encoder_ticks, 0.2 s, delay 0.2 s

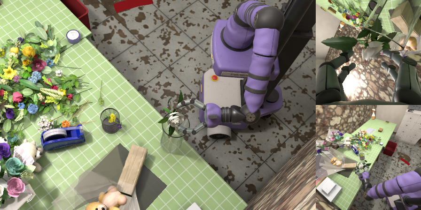R joints -87 37 -1 99 -84 77 16, 337 514 277, 97 3 -23, -14 86 -49, 68, tips 19 -42 146, 18 42 146, -18 41 146, -18 -42 146. Torso joints 429. Camera 464 1080 1541, -3 -43 -90, -100 -5 6
1056,2474,2036,3179,1089,2919,2226,68,19,-42,146,18,42,146,-18,41,146,-18,-42,146,429

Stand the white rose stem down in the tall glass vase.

1042,2462,2043,3178,1102,2937,2214,68,19,-42,146,18,42,146,-18,42,146,-18,-42,146,429
